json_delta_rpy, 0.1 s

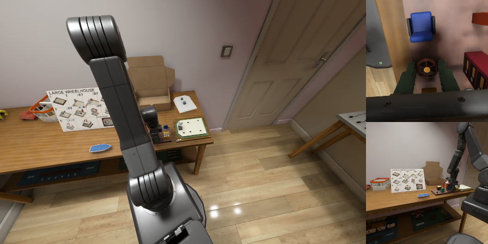R 371 -114 36, 0 0 -100, 94 -35 0, 35. Base. Camera -101 -40 716, 56 -33 -76, -50 -87 0

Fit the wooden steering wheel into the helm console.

{"arm": {"position": {"x": 0.0, "y": 0.1, "z": 9.7}, "grip": 0.00}}
